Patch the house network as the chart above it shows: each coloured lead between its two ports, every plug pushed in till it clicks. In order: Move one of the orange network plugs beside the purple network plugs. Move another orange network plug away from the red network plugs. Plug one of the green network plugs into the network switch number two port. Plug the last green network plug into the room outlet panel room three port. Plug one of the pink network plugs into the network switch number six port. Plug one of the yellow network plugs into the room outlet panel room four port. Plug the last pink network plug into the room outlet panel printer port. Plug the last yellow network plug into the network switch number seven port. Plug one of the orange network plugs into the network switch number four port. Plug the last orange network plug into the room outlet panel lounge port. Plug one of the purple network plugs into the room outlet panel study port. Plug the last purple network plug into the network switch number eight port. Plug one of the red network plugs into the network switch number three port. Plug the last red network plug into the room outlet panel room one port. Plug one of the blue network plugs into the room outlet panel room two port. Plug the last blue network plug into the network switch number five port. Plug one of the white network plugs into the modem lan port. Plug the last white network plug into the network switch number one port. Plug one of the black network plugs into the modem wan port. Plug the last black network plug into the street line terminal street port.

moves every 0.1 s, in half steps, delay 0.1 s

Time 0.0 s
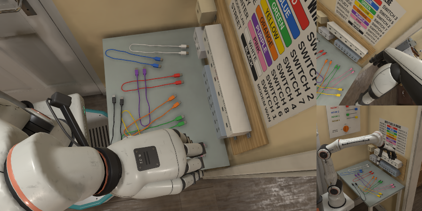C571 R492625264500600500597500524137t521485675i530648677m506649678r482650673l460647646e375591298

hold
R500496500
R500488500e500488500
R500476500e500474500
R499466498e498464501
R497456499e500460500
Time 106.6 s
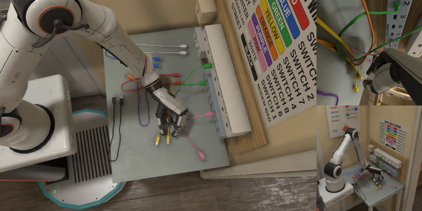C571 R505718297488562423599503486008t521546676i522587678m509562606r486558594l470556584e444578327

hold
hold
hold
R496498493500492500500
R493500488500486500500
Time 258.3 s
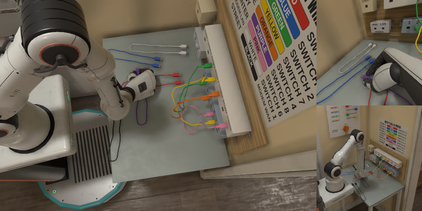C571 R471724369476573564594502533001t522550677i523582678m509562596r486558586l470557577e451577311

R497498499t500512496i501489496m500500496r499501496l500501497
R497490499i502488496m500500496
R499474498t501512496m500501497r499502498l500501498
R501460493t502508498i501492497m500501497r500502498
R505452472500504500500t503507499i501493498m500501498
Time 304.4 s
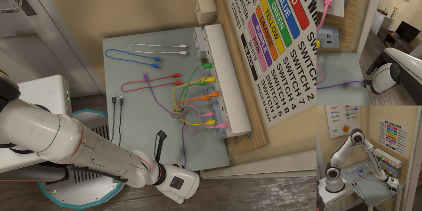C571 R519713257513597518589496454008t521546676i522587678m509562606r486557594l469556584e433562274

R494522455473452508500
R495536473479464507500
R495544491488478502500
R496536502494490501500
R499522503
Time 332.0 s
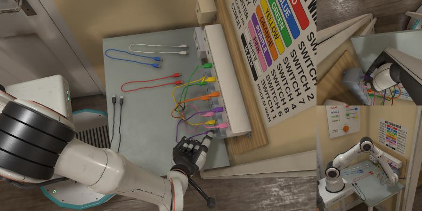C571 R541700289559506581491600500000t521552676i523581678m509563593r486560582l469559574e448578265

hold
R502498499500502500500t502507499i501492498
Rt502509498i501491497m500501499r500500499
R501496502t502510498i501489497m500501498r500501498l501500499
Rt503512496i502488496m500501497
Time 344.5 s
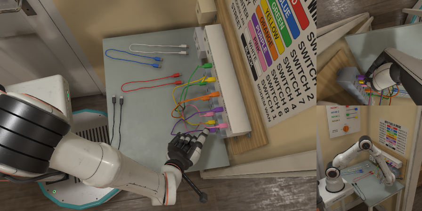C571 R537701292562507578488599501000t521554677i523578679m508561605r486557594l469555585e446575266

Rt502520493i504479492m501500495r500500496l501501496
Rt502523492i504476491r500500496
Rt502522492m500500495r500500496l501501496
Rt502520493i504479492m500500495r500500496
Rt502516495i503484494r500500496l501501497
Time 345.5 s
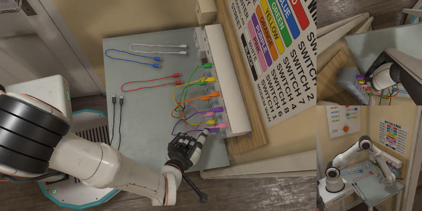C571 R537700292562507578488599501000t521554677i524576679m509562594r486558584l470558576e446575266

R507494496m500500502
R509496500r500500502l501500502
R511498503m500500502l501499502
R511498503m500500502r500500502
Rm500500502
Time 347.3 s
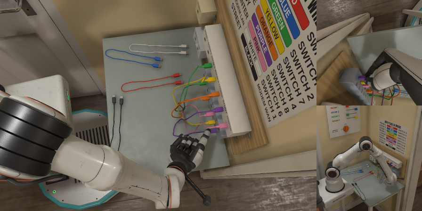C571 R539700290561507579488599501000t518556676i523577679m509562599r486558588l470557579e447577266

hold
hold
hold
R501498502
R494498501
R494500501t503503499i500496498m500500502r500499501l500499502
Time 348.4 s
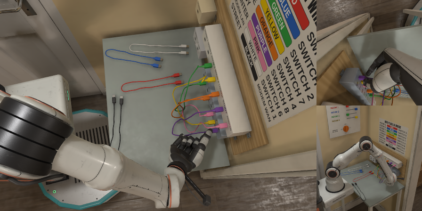C571 R539700291562507578488599501004t522548676i522584678m509562605r486557592l469556583e447576266

Ri500501500l501499501
hold
R497498499l501500501
R495498498
hold
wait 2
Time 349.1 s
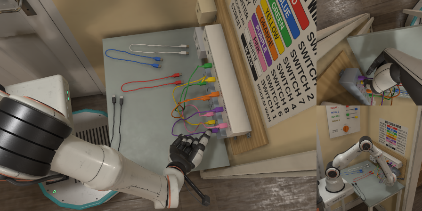C571 R538700290562507578488599501006t521547676i523586678m509562605r486557594l470556585e447576266

R499498510
R496498518
R494498526
R493496529
R494496531
R495498523
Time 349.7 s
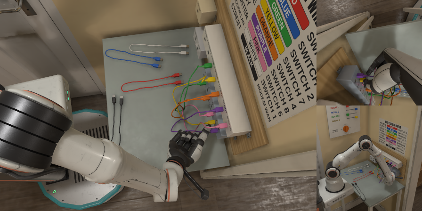C571 R538700295562507578488599501006t521547676i523586678m509562605r486557594l470556585e447575268

R493500517
R496498509t500502500i500498500
R497498504t500504500i500496500
R498498501t500504500
Rt500504500i500496500
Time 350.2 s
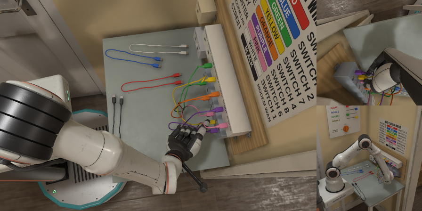C571 R537700299562507578488599501003t522549676i523584678m509562605r486557594l470556585e447574270

Rt500504500i501496500
Rt500504500i501496500
Rt500504500i501496500
Rt500504500i500498500
Rt500505498i500494498m500500499r500500499l500500499
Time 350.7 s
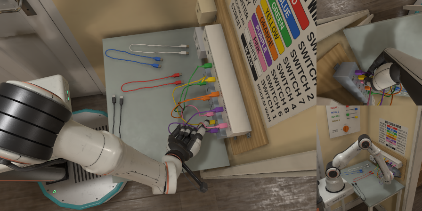C571 R537700299562507578488599501000t522554677i523579678m509562605r486557594l470556585e447574270

R502498499t501514495i502485495m500500496r500500496l500500497
R504498500t502522491i504477491m500499495l501500496
R507498501t502523492m500500495r500500496l501501496
R510496501m500500495r500500496l501501496
R513496502m500500496r500500496
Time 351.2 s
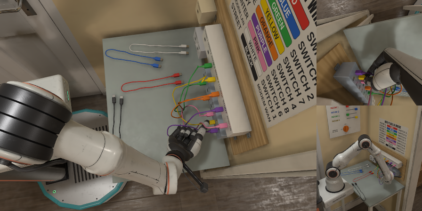C571 R538700299562507579488599501000t521556676i523577678m509562600r486557590l470556581e447575270

R514496504t504517494i503482493m500500496r500501496l500501497
R514496504t504512496i502487495m500500496r500501496l500501497
Rt504507498i501492497m500501497
R511496503501502497500t504505499i501494498m500501500r499502500l501500500
Rm500500503r499501502l500499502
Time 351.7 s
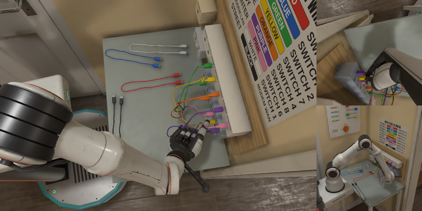C571 R538700299561507579487599501000t518557676i523577678m509562594r486557584l470558576e447575270

hold
Rm500499503r500500503l500499502
hold
R509496504
R502496504m500500501l501500501
R494498501
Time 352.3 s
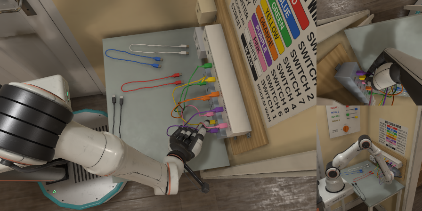C571 R538700299562507578488599501000t518557676i523578678m509562598r486558587l469556579e448575270

Rt503502499i500497499m500500502r500500502l501500502
R496500502t502496500i499503500m500500503r500500503l500500502
Rt502492500i499508500m500499505r500498505l500500502
Rt502492500i499508500m500499505l500500502
Rm499500503r500500503l500500502
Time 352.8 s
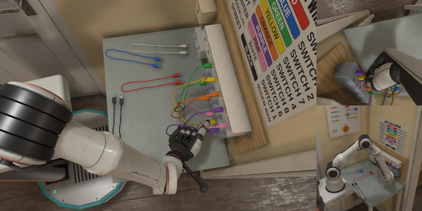C571 R538700299562506578488599501000t521553676i523580678m509562601r486558591l469556581e447575270

Rt500498500m499501503r500500501l500500502
hold
Rl501499501
Rl501499501
hold
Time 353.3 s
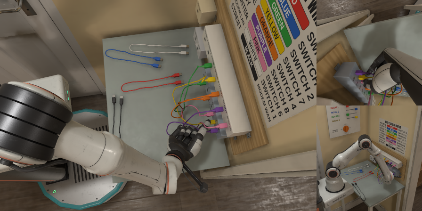C571 R538700299562506578488599501006t522547676i522586678m508562606r486557594l469556584e447575270

hold
R497498490
R497496477
R496496455
R491496437m500500499
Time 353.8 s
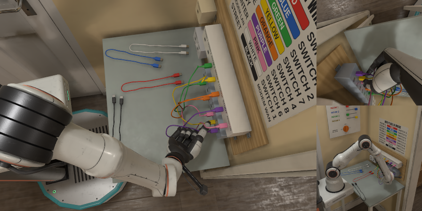C571 R538700297562506578488599501006t522547676i522586678m508562606r486557594l470555584e447575269

R473488417
R455474408499500498500t500498500i500502500
R439450430498504496500
R436430462496510493500
R443416492493514488500
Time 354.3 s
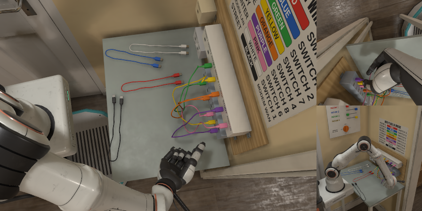C571 R527693275564506576490599500008t521546676i522587678m509562605r486557594l470555584e434567261

R451412515491516487500
R459416534488514486500
R465424544483510486500
R471428556476500486500
R476428570469492485500
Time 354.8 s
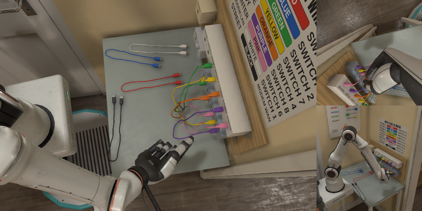C571 R516671281574507567501599488008t521545676i522587678m509562605r486557594l470555584e409549279

R485426581464486483500
R490422590460480481500
R492426593456476478500
R492434595456474478500
R493452600457472480500
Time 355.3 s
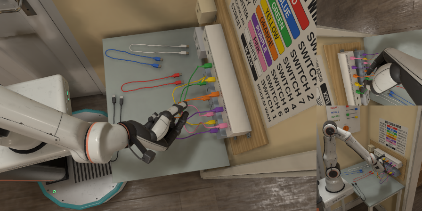C571 R512652305565522572523586454009t521545676i522587678m509562605r486557594l470555584e380545293

R493474600458472482500
R492498598460472485500
R491514596461472487500
R488526600459470488500
R484536600459470488500
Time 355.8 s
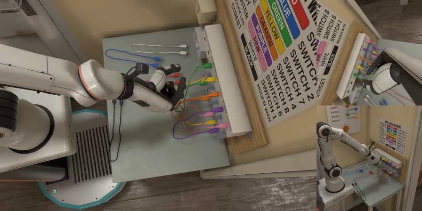C571 R509651332550544574549557434009t521545676i522587678m509562605r486557594l470555584e378545291

R479544600459470488500
R479552605459470488500
R481554604461476487500
R483556598466482487500
R488564586470494487500
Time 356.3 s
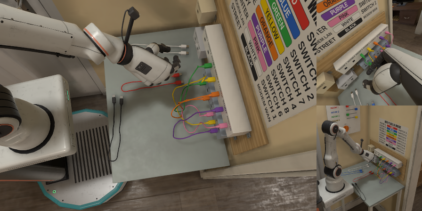C571 R505665357539565565569526432009t521545676i522587678m509562605r486557594l470555584e392545297

R497570565478508489500
R507578535486526492500
R513584502493542495500
R510590472498552496500
R506596453499558498500
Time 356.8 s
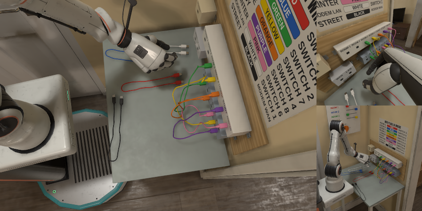C571 R506686370553573544558506419009t521545676i522587678m509562605r486557594l470555584e411555324

R501600447497556499500
R496598450496550500500
R501588463496534500500
R511570483497516499500
R511546492498506501500
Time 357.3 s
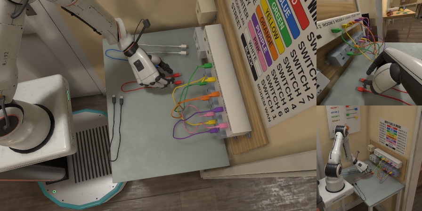C571 R507712357567573513516503401009t521545676i522587678m509562605r486557594l470555584e426576345

R507524496
R504508498
R501502497
hold
hold
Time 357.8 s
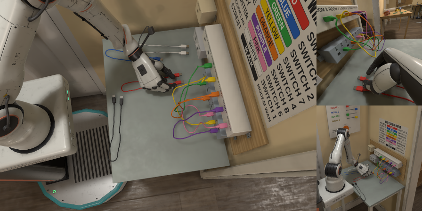C571 R509720356567573511513502401009t521545676i522587678m509562605r486557594l470555584e430582349

hold
hold
R501498497
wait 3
R497504499
R496512502500502500500
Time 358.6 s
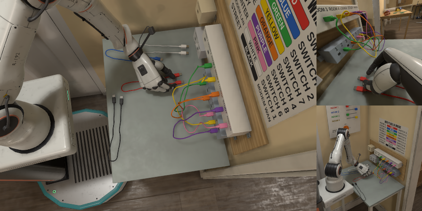C571 R510720356567573511514503401009t521545676i522587678m509562605r486557594l470555584e430582348

R505512502
R514508501
R520506498
R522504502
R514504501
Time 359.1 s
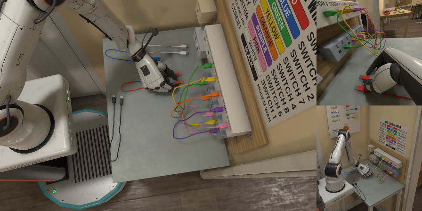C571 R513723357567573510513502401009t521545676i522587678m509562605r486557594l470555584e433585349

R504504498
hold
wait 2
Rt499502500i500498500
Rt500505500i501496500
hold
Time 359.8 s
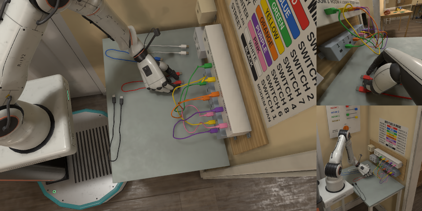C571 R514724357567573510513502401008t522545676i523587678m509562605r486557594l470555584e434586349

Rt500504500i500496500
Rt500504500i500496500
Rt500501500i499499500
Rt500504498i500496498m500500497r500501498l500501498
Rt500505498i500495498m500499495r500500496l501501496
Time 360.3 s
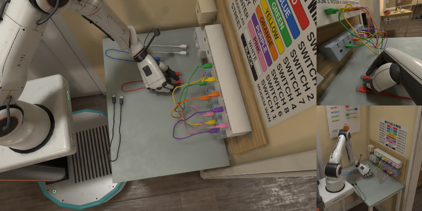C571 R514723357567573510513502401002t522550677i523583679m509562605r486557594l470555584e434586349

Rt500507498i501494498m500500495r500500496
R499500498m500500495r500500496l501501496
Rm500500496r500500496l500501497
R499500498i501494499m500500496r500500496l500501497
Rt500508498i501493498m500500496r500501496l500501497
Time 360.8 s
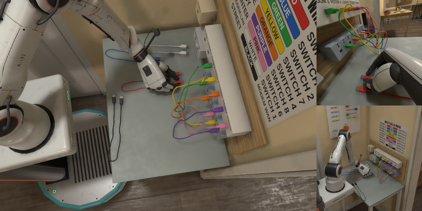C571 R514724357567573510513502401001t522550676i523582678m509562599r486557588l470557579e434586349

Ri501492498m500500496r500501496l500501497
Rt500509498m500500496r499501496l500501497
Rt500510497i501490497m500500496r499501497l500501497
R499494498t500512496i501489496m500501496r499501497
R497486499i502488496m500501497r500502498l500501498
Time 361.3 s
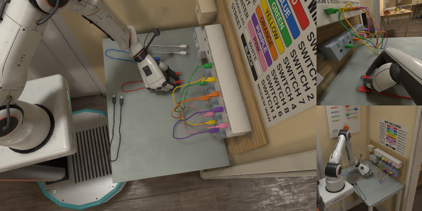C571 R514724357567573510513502401000t522551676i523582678m509563593r486558582l469559574e434586349

R496470505m500501498
R491452509r500502499
R483430511
R477414508t502512497r499502499
R473404501
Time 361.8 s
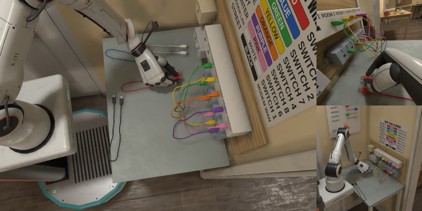C571 R512714359567573511513503401000t520551676i523581678m509564590r486560580l469560572e429579347

R471400488
R474402469499502498500
R480412447
R489428426t503512496i501489496
R500444411
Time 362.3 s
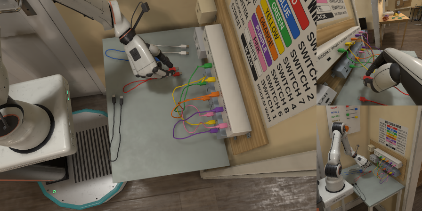C571 R505686352567573511513503401000t520551676i523581678m509564590r485561579l469560572e414558328

R521466409
R544486417
R569512442
R583532469
R582548492
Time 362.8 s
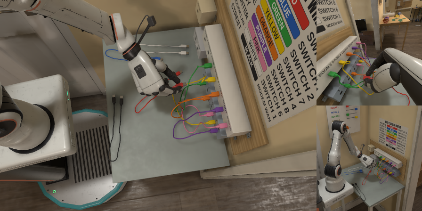C571 R514681333567573511513503401001t520551676i523581678m509564590r485561579l469560572e415555319

R570556507
R552554513
R533544511
R518528508
R509516504
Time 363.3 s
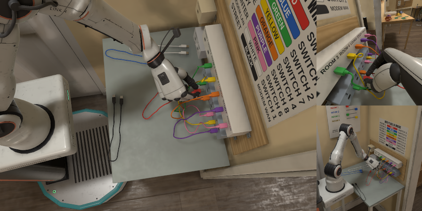C571 R531695334568573510512502401001t520551676i523581678m509564590r485561579l469560572e432566326

hold
hold
hold
R502500499505502502500
R502500499508504502500
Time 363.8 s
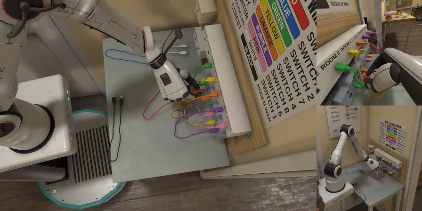C571 R532697335568573510512502401001t520551676i523581678m509564590r485561579l469560572e433568327

R504498498508506502500
R504498498510506501500
R504498498511504503500
R503498496508504502500
R505496497505504502500
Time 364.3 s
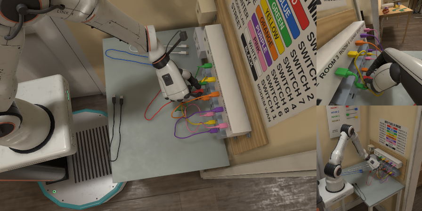C571 R533697335566574513507512401001t520551676i523581678m509564590r485561579l469560572e433567325

R507498501
R509500500
R506500499
R504498500
hold
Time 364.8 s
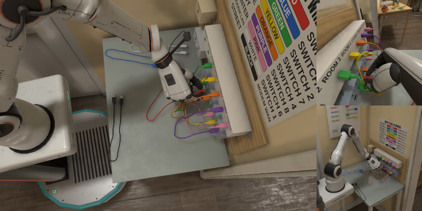C571 R535697335566574514506513401000t520551676i523581678m509564590r485561579l469560572e434567325

hold
R499498498
R495498498
R495496498501502497500
R497496499
R502498499
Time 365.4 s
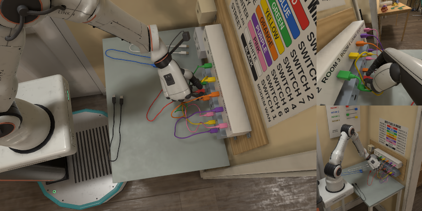C571 R535697335567573513505513401000t520551676i523581678m509564590r485561579l469560572e434567325

R504498500500502500500
R504498500
R505498502
R504498500
hold
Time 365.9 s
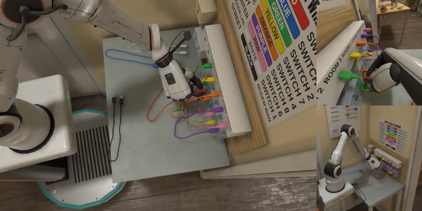C571 R535697335567573512504513401000t520551676i523582678m509564590r485561579l469560572e434568325

hold
R504498500t503513496i502487496
R507500501
R509500500t503514496
R509500500
R509500500
hold
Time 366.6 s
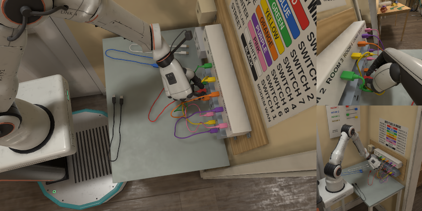C571 R536697335567573512504513401000t520551676i523581678m509564589r485561579l469560572e435568325

hold
R506502499t504519494i503482493
R509502500t504520494i503481493
R512504501
R515504503i503481493
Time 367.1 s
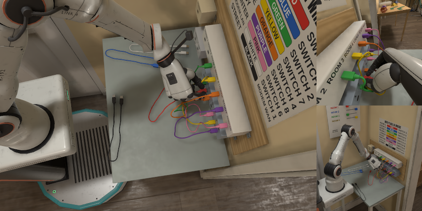C571 R537697335567573512504513401000t519552676i523581678m509564589r485561579l469560572e435568326

R518504504
R521506505
R521506505
hold
hold
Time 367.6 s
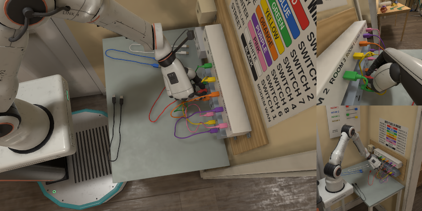C571 R538697335567573512504513401000t517553676i523582678m509564589r485561579l469560572e436569326

hold
R507502501
R497498499t506516495i503482494
R496498497t505512497i502487496m500500503r500499502l501499502
Rt504503499i501496498m500499505r500498505l502497507
Rt503496501i500502500m500498513r500497511l502495509
